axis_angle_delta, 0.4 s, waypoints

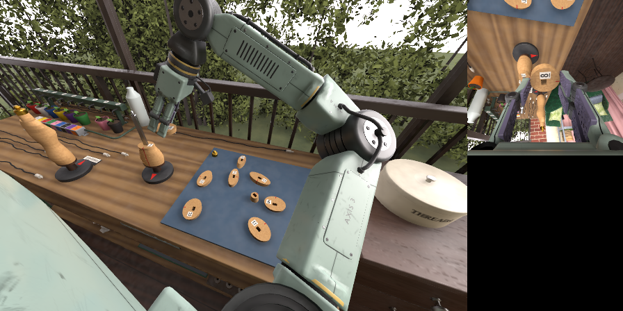R 453 400 290, -26 43 -86, -92 -37 9, 47. Base. Camera 227 44 506, 64 40 -66, 53 -85 0

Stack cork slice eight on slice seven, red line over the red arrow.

position: 0.7 15.7 3.3; rotation: 0.25 0.01 0.97 2.2; gripper: 4.1
base: 0.0 0.0 0.0
